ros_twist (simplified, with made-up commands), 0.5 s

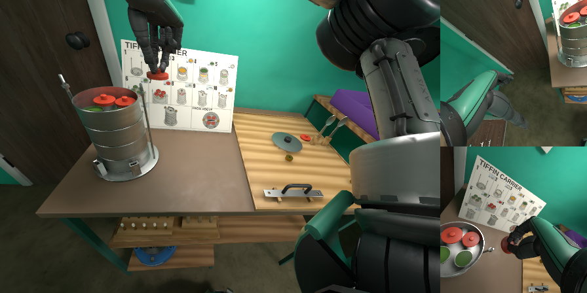R 559 -157 282, -2 0 -100, 70 -72 -1, 2, tips 15 39 124, 24 54 126, 6 58 126, -10 43 56, -22 42 51. L 458 244 247, 0 0 -100, -100 0 0, 96, tips 15 12 123, 21 -106 124, 4 -106 125, -13 -107 122, -28 -104 102. Base. Head -35 29. Camera 185 -52 394, 57 -50 -65, -56 -82 15

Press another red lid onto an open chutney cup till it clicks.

right_twist: {linear: {x: 0.017, y: 0.166, z: -0.003}, angular: {x: 0.00, y: 0.01, z: -0.30}}
right_gripper: {position: 0.000}
right_thumb: {thumb_x: 0.000, thumb_y: 0.000, thumb_z: 0.000}
right_index: {index_x: 0.000, index_y: 0.000, index_z: 0.000}
right_middle: {middle_x: 0.000, middle_y: 0.000, middle_z: 0.000}
right_ring: {ring_x: 0.000, ring_y: 0.000, ring_z: 0.000}
right_little: {little_x: 0.000, little_y: 0.000, little_z: 0.000}
left_twist: {linear: {x: 0.000, y: 0.000, z: 0.000}, angular: {x: 0.00, y: 0.00, z: 0.00}}
left_gripper: {position: 0.096}
left_thumb: {thumb_x: 0.000, thumb_y: 0.000, thumb_z: 0.000}
left_index: {index_x: 0.000, index_y: 0.000, index_z: 0.000}
left_middle: {middle_x: 0.000, middle_y: 0.000, middle_z: 0.000}
left_ring: {ring_x: 0.000, ring_y: 0.000, ring_z: 0.000}
left_little: {little_x: 0.000, little_y: 0.000, little_z: 0.000}
cmd_vel: {linear: {x: 0.000, y: 0.000}, angular: {z: 0.000}}
head: {pan: 0.00, tilt: 0.00}
